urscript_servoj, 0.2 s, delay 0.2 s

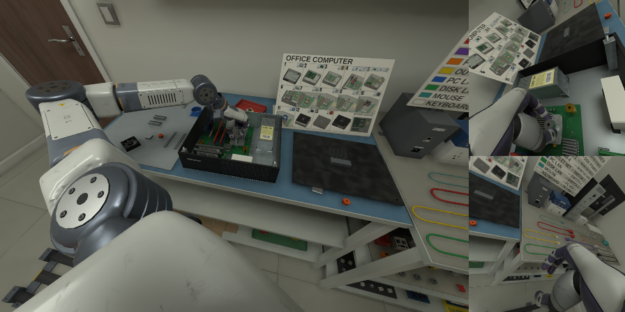R joints 120 78 -102 139 75 -79 63, 422 -268 187, 0 0 -100, 100 0 0, 37, tips 15 20 124, 24 73 125, 6 73 125, -10 40 66, -22 39 60. L joints 106 92 -112 114 91 -48 -6, 466 405 65, -1 0 -100, -90 44 0, 5, tips 16 -32 124, 15 -60 126, 7 -45 62, -10 -42 56, -22 -42 51. Torso joints 597. Base. Head 45 48. Camera 105 56 507, 47 48 -74, 71 -70 0
servoj([2.0991, 1.3561, -1.7856, 2.4255, 1.3047, -1.3779, 1.0974]) # right
rq_move(156) # right
set_thumb([0.015, 0.020, 0.124]) # right
set_index([0.024, 0.073, 0.125]) # right
set_middle([0.006, 0.073, 0.125]) # right
set_ring([-0.010, 0.040, 0.066]) # right
set_little([-0.022, 0.039, 0.060]) # right
servoj([1.8470, 1.6065, -1.9551, 1.9865, 1.5812, -0.8371, -0.0976]) # left
rq_move(241) # left
set_thumb([0.016, -0.032, 0.124]) # left
set_index([0.015, -0.060, 0.126]) # left
set_middle([0.007, -0.045, 0.062]) # left
set_ring([-0.010, -0.042, 0.056]) # left
set_little([-0.022, -0.042, 0.051]) # left
set_torso([0.597])
set_base([0.000, 0.000, 0.0000])
set_head([0.7895, 0.8372])

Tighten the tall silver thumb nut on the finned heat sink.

servoj([2.0908, 1.3565, -1.7917, 2.4284, 1.2922, -1.3715, 1.1019]) # right
set_ring([-0.010, 0.040, 0.065]) # right
set_little([-0.021, 0.039, 0.059]) # right
servoj([1.7815, 1.4430, -1.9306, 1.6698, 2.1864, -1.1079, -1.1834]) # left
rq_move(255) # left
set_thumb([0.017, -0.047, 0.119]) # left
set_index([0.018, -0.045, 0.121]) # left
set_ring([-0.011, -0.042, 0.056]) # left
set_little([-0.022, -0.042, 0.050]) # left
set_torso([0.600])
set_base([0.000, 0.000, 0.0002])
set_head([0.7873, 0.8372])
